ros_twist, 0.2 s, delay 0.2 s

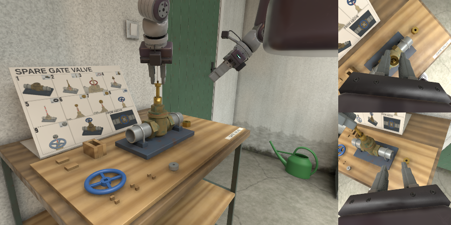R 390 -202 234, 61 36 -71, 52 -85 1, 35. L 492 -1 232, 29 -39 -87, -81 -59 0, 24. Base. Camera 46 492 297, 60 -75 -26, -78 -63 2

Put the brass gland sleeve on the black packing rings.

right_twist: {linear: {x: 0.000, y: 0.000, z: 0.000}, angular: {x: 0.00, y: 0.00, z: 0.00}}
right_gripper: {position: 0.035}
left_twist: {linear: {x: 0.001, y: 0.002, z: -0.069}, angular: {x: 0.00, y: 0.00, z: 0.00}}
left_gripper: {position: 0.014}
cmd_vel: {linear: {x: 0.000, y: 0.000}, angular: {z: 0.00}}
